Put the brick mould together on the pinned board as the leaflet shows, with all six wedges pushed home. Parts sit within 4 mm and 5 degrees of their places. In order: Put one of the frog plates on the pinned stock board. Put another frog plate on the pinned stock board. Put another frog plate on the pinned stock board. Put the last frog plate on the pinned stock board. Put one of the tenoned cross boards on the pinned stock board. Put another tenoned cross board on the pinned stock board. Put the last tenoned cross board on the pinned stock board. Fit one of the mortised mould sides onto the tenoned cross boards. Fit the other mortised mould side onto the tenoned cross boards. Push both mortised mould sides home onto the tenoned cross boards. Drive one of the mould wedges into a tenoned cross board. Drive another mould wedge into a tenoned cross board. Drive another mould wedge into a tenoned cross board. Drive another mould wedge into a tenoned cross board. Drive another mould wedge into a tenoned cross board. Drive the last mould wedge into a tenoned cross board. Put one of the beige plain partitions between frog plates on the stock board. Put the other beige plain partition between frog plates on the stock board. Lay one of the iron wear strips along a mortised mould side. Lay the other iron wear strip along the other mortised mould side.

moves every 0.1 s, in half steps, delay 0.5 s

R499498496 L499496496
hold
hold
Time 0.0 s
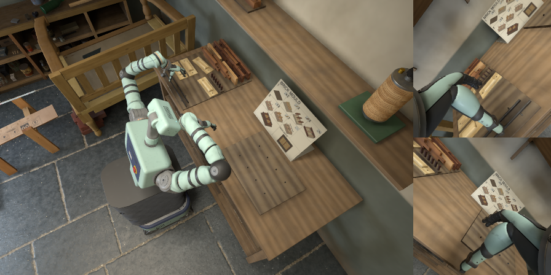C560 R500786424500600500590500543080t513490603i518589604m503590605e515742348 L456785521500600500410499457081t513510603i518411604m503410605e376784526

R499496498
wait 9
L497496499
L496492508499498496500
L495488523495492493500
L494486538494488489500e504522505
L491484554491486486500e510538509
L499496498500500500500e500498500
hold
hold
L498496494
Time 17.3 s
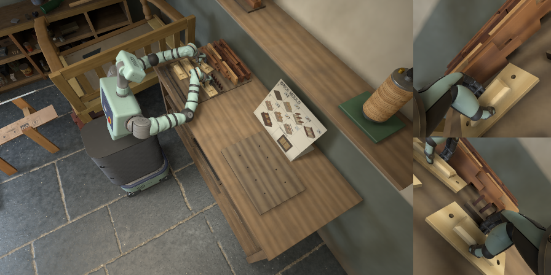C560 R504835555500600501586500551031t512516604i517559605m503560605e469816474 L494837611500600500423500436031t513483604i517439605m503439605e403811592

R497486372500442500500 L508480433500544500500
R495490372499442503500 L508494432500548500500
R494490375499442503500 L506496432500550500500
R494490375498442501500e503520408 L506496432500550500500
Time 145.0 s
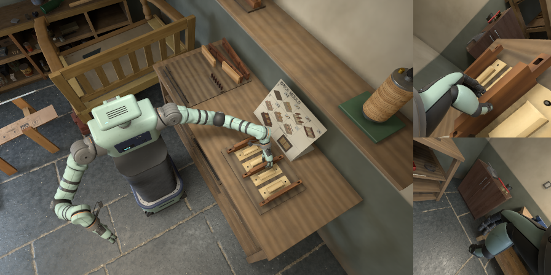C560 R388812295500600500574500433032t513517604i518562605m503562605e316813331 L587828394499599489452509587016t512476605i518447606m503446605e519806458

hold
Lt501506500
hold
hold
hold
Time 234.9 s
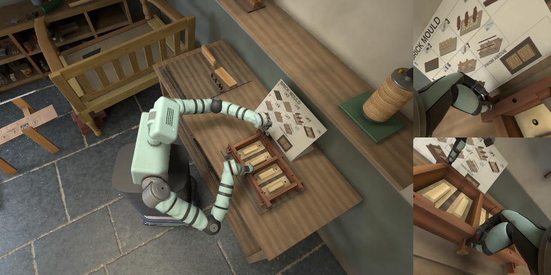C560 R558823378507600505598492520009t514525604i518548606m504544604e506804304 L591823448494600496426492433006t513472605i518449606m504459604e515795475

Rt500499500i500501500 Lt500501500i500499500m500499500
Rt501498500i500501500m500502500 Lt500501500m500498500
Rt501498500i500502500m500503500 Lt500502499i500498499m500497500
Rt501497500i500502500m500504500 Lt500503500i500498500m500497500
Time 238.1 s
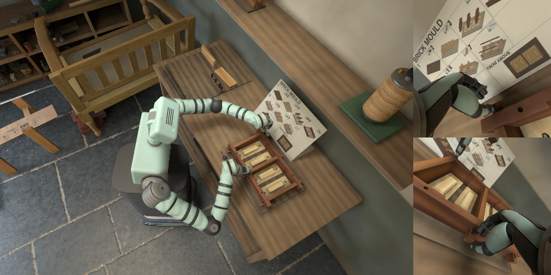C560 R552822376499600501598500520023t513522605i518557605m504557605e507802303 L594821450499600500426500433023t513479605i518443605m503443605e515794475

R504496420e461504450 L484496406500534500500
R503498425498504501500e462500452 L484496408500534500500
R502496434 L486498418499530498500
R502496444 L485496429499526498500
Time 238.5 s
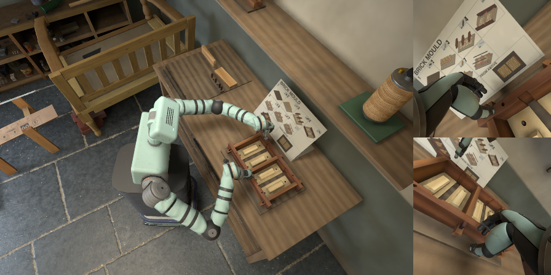C560 R553817364499600501598500519031t513518605i518561606m503561605e503798294 L591817435499600500415500447031t513482605i518439606m503439605e517793469

R502496457499502498500 L489496445498520501500
R501498468 L492498460498514501500
R498498484 L493498479500508500500
L496496495
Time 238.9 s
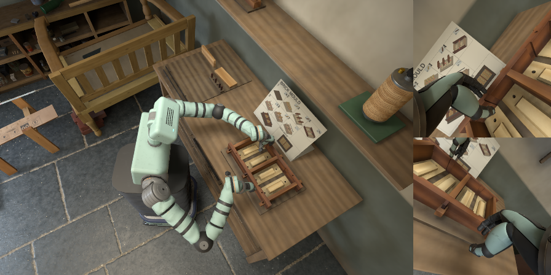C560 R554817347499600501599501517031t513518605i518561606m503561605e495798283 L589817415500600501405500470031t513482605i518439606m503439605e519794461

R499496503
hold
hold
hold
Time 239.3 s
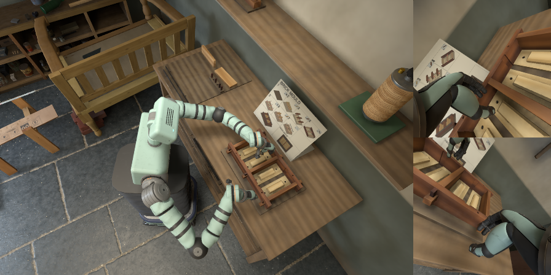C560 R555817340500600501599500516031t513518605i518561606m503561605e490798279 L587817405500600501402500481031t513482605i518439606m503439605e519793457

B499503503
B495513511
B489526523
B484539534
B480548541
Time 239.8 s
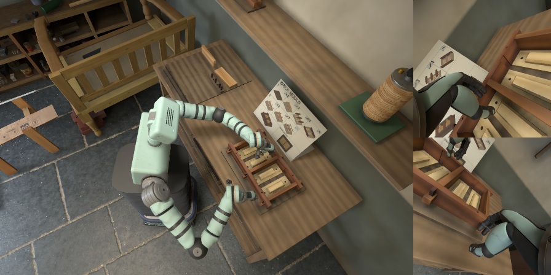C560 R555817340500600501599500516031t513518605i518561606m503561605e491797279 L587817405500600501402500481031t513482605i518439606m503439605e519793457

B477552545
B477552546
B479548543
B482541537
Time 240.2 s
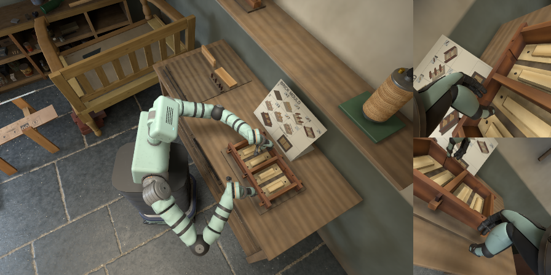C560 R555818353500600501598500520031t513518605i518561606m503561605e494797294 L584817419499600502403500476031t513482605i518439606m503439605e511793474

B487531528
B493517516
B498508507
B499512510
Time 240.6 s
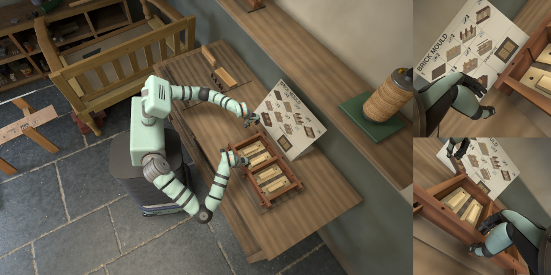C560 R548817396500600500594500534031t513518605i518561606m503561605e496797326 L568817466500600500407500463031t513482605i518439606m503439605e489793507

B497526521
B494540532
B493550540
B492556546
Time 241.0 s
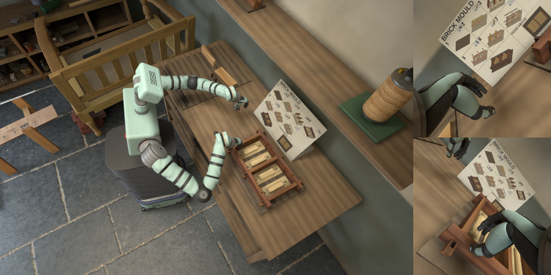C560 R542817417500600500591500540031t513518605i518561606m503561605e497798340 L557817488500600500410500457031t513482605i518439606m503439605e479793519

B491557547
B492553544
B494545538
B495535529
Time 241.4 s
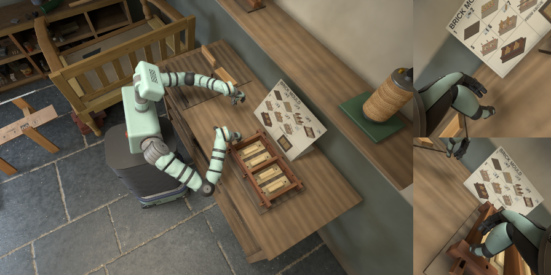C560 R540818437499600501588500547031t513518605i518561606m503561605e499797365 L549817510499600501413500450031t513482605i518439606m503439605e464793542

B497522518
hold
hold
hold
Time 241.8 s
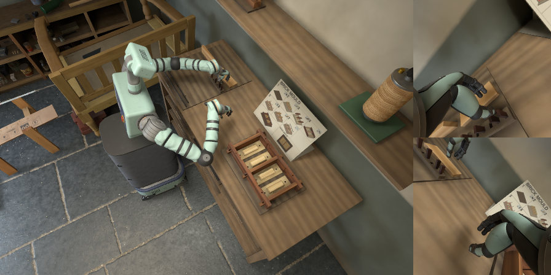C560 R527817480500600500581500559031t513518605i518561606m503561605e498797399 L527817553500600500421500439031t513482605i518439606m503439605e440793570

hold
hold
hold
hold
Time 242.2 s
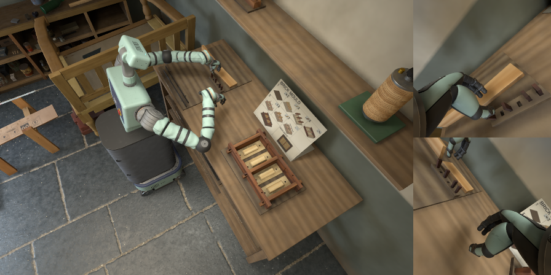C560 R522817493500600500578500562031t513518605i518561606m503561605e497798407 L518817566500600500424500435031t513482605i518439606m503439605e434793576

hold
L495512498
L492528501
L492528503
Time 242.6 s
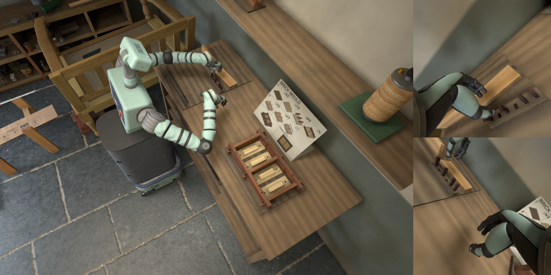C560 R523817492500600500578500562031t513518605i518561606m503561605e497797407 L519817565499600501424500435031t513482605i518439606m503439605e434793576

L492522503499500498500
L494512500
hold
hold
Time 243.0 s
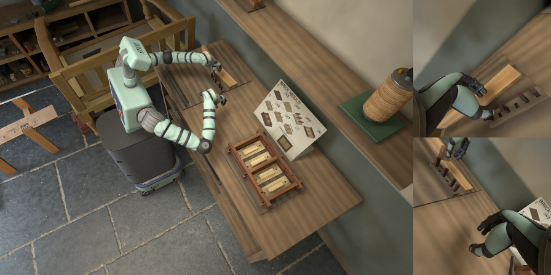C560 R523817492500600500578500562031t513518605i518561606m503561605e497797407 L519819564499600501424500435031t513482605i518439606m503439605e433795576

hold
hold
hold
hold
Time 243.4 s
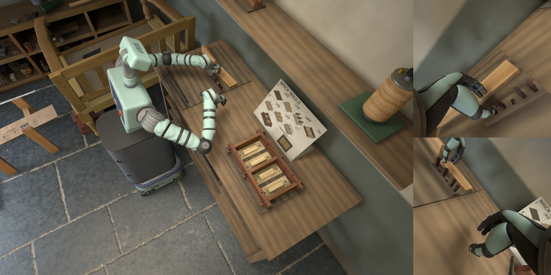C560 R523817492500600500578500562031t513518605i518561606m503561605e497797407 L518824565500600501424500435031t513482605i518439606m503439605e432797577

L496496501
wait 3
L498516501
L500532500498500501500
L499534498
L497528499
L496514501
hold
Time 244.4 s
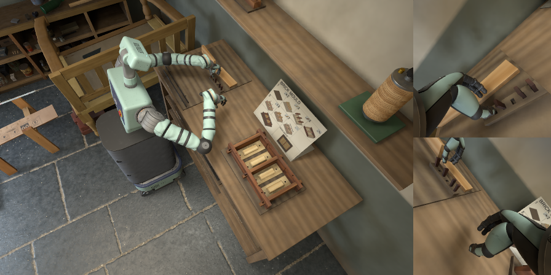C560 R523817492500600500578500562031t513518605i518561606m503561605e497797407 L518824565500600501424500435031t513482605i518439606m503439605e432798577

hold
hold
Lt500493500i500507500m500505500
hold
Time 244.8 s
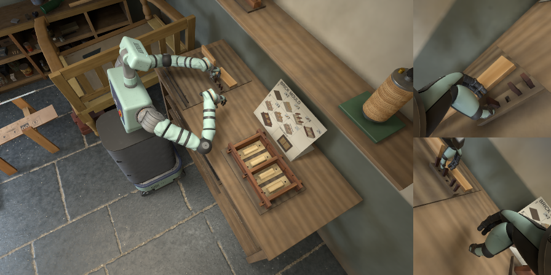C560 R523817492500600500578500562031t513518605i518561606m503561605e497797407 L518832565499600500424499435031t513482605i518439606m503439605e431800576

Lt500493500i500507500m500505500
Lt500494500i500507500m500505500
Lt500494500i500507500m500505500
Lt500494500i500507500m500505500
Lt500499499i499502499m500505500
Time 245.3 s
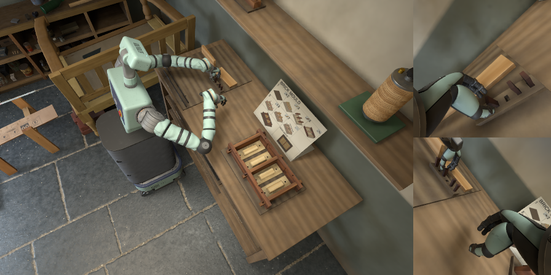C560 R523817492500600500578500562031t513518605i518561606m503561605e497797407 L518832565500600500424500435023t513478605i518444606m503442605e431800576

Lm500505500
Lm500505500
Lm500505500
Lm500505500
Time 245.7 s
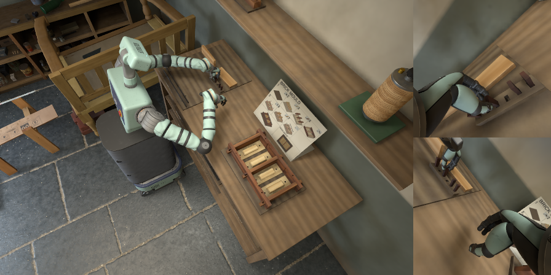C560 R523817492500600500578500562031t513518605i518561606m503561605e497797407 L518832565500600500424500435013t512474605i518449607m503448605e431800576

Lm500501500
Lt501494499i500505499m500500499
Lt501492498i500506498m500500499
Lm500501499
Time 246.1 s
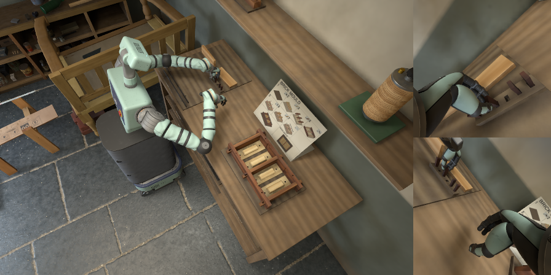C560 R523817492500600500578500562031t513518605i518561606m503561605e497797407 L518832565500600500424500435011t512474605i517449606m503453605e431800576

Li500507498
hold
hold
R499496528500506500500 L496466499
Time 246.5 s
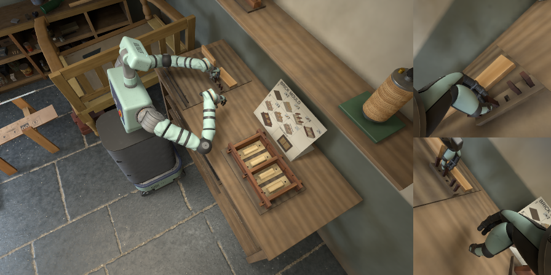C560 R523817492500600500578500562031t513518605i518561606m503561605e497797407 L518832565500600500424500435008t512473604i518450606m503455605e431800576

R503496556500512500500 L496432499
R506496576499516498500 L496412501
R505496587499518498500 L491404503500502500500e513456508
R505496592500518500500 L462418513500510500500e490470531
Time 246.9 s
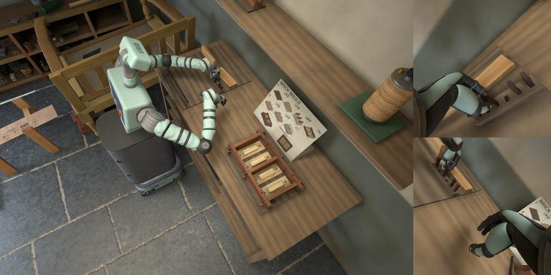C560 R523817492500600500578500562031t513518605i518561606m503561605e497797407 L518832565500600500424500435007t512473604i518450606m503456604e431800576

R507496591500518500500 L432440524500516500500
R505496594499520498500 L412464533500522500500
R505496594501520497500 L403482536500524500500
R505496592501518497500 L401490537501526502500
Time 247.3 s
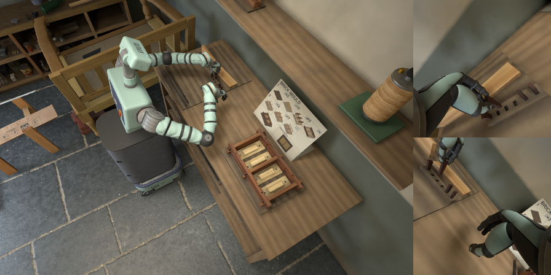C560 R525817510499600500586501552031t513518605i518561606m503561605e501797424 L517812565500600500423500436007t512473604i518450606m503456604e433793577

R505498587501518497500 L400492535501526502500
R505506575501516497500 L408492533501524502500
R505514557501514497500 L419492529499520503500t503494499
R502524531 L437494520499516503500
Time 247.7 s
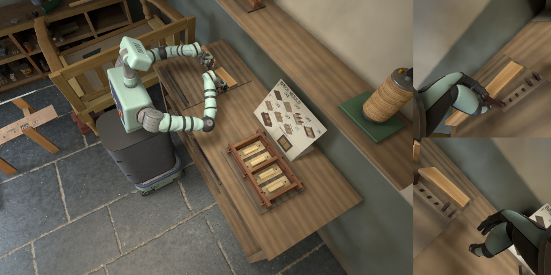C560 R526817528499600499592501540031t513518605i518561606m503561605e500794447 L501806571501600500415501448007t512473604i518450606m503456604e420794590

R501528508502502499500 L454496514499512503500e457508511
R501518497 L476496504
L491496499501502502500
hold
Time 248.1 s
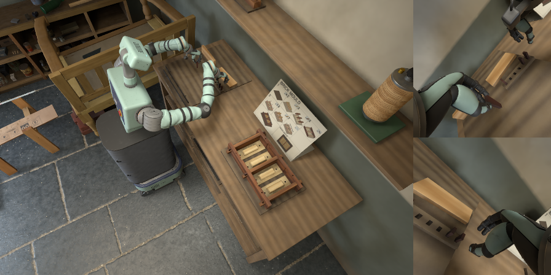C560 R528819545500600499596500528031t513518605i518561606m503561605e495790465 L481804579501600501407501464007t512473604i518450606m503456604e401796601

L499498498
hold
hold
hold
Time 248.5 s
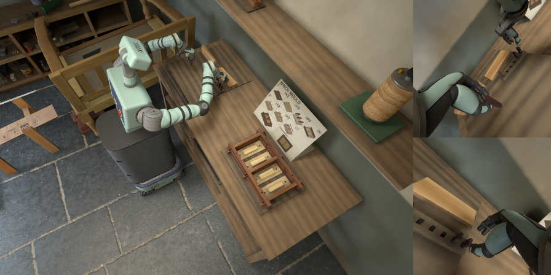C560 R528823546500600499596500528031t513518605i518561606m503561605e493791466 L475804581500600500405500469008t513473605i518450606m503456604e395796603

hold
hold
R499496496 L501496496
R498496494
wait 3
R500514494
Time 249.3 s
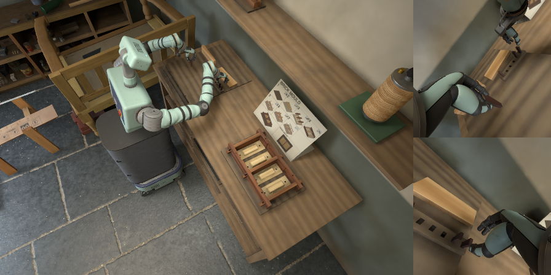C560 R528823546500600500596500528031t513518605i518561606m503561605e493792466 L475804581500600500405500469008t513473605i518450606m503456604e395796603

R503532490
R503534490
R501528496
R497514499
R497502497
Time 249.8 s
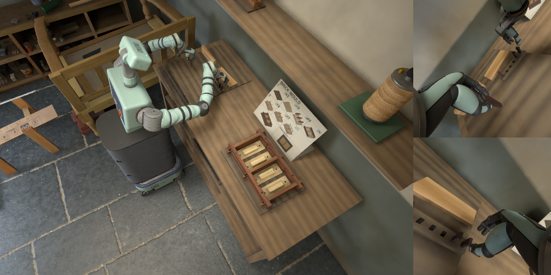C560 R528824546500600500596500528031t513518605i518561606m503561605e493792466 L475804581500600500405500469008t513473605i518450606m503456604e395796603

hold
hold
Rt500503500i500496500m500497500
Rt500506500i500493500m500495500
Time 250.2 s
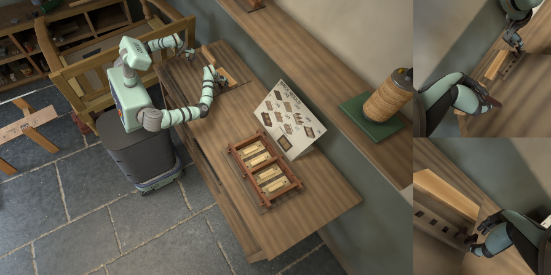C560 R529831545500600499596500528031t513518605i518561606m503561605e493795465 L475804581500600500405500469008t513473605i518450606m503456604e395796603

Rm500495500
Rt500505500i500493500m500495500
Rt500504500i500493500m500495500
Rt500504500i500493500m500495500
Rt500504500i500493500m500495500
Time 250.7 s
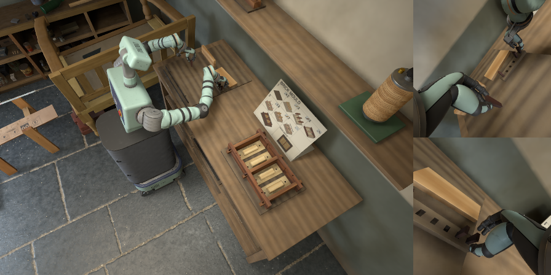C560 R529831545500600500596500528028t513519605i518560606m503560605e493795465 L475804581500600500405500469008t513473605i518450606m503456604e395796603

Rt500499500i500498499m500495500
Rm500494500
Rm500494500
Rt500501500m500494500
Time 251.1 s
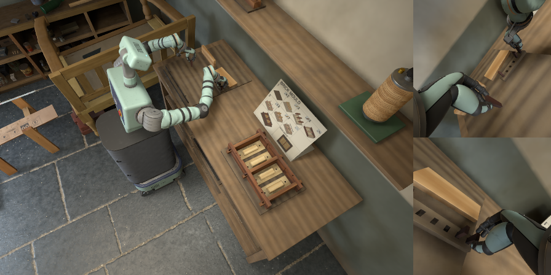C560 R529831545500600500596500528015t513525605i518551606m503554605e493795465 L475804581500600500405500469008t513473605i518450606m503456604e395796603

Rt500504499i500498499m500499499
Rt501508498i499495499m500500499
Rt501509498m500500499
Ri499494498
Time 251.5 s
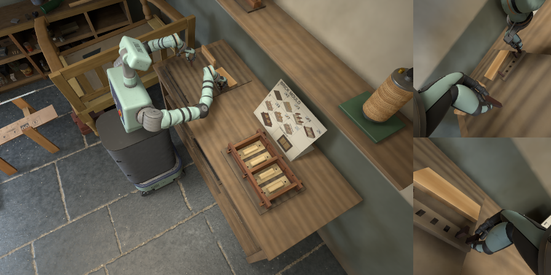C560 R529831545500600500596500528012t513523605i518549606m503548606e493795465 L475804581500600500405500469008t513473605i518450606m503456604e395796603

Ri500493498
hold
hold
R499464496 L503498490499498498500
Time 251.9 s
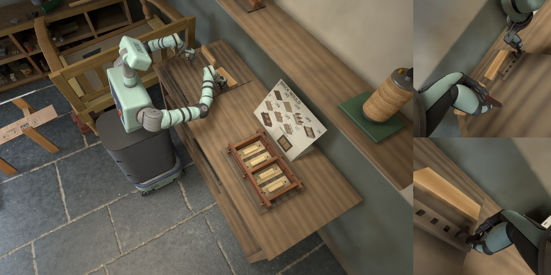C560 R529831545500600500596500528009t512525604i518549606m503545605e493795465 L475804581500600500405500469008t513473605i518450606m503456604e395796603

R499428496 L505500485
R501404496 L509500482501496497500
R504398488501502502500 L510500481
R524420460501506502500 L510500480501496497500
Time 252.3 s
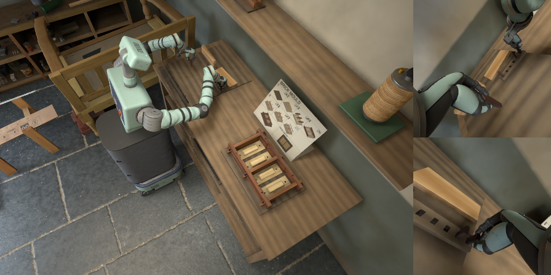C560 R529831545500600500596500528008t512526604i518549606m503544604e493795465 L475804581500600500405500469008t513473605i518450606m503456604e395796603

R543452430499510503500e527480457 L511502477501494496500
R554478413499512503500 L513500476501494496500
R558492407499512503500 L511500477501494497500
R558496407499514503500 L508500480501496497500
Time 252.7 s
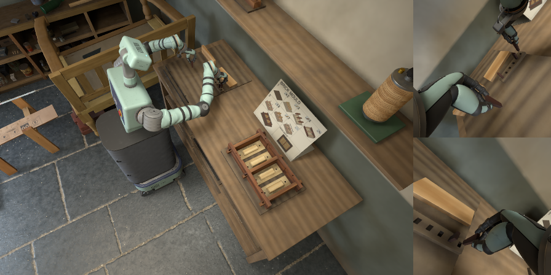C560 R529816545500600500596500528008t512526604i518549606m503544604e495788466 L477805578501600500406501467008t513473605i518450606m503456604e398797602

R557498408497514503500 L507502483499496498500
R557496408497514503500 L507500485499496498500
R557496408499514503500 L507500485501496497500
R552498414499512503500 L506500487
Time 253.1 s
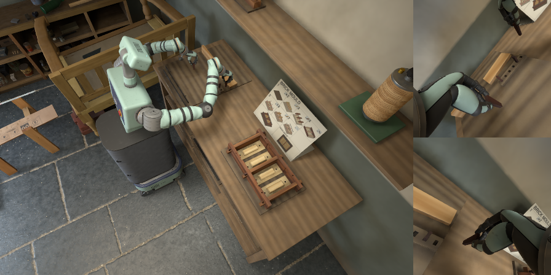C560 R539807530498600500598502520008t512526604i518549606m503544604e501786453 L480806574504600501407504463008t513473605i518450606m503456604e401797600

R547498424499510503500 L504500488499498498500
R536496441499510503500 L503500490499496498500
R525496457 L502498493
R513496476500504500500
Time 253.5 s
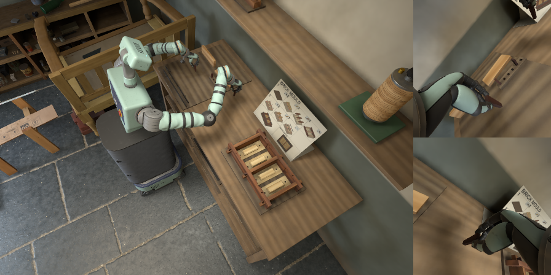C560 R552807510495600499599505510008t512526604i518549606m503544604e504787440 L482807571505600501408505460008t513473605i518450606m503456604e404798599

hold
hold
hold
hold
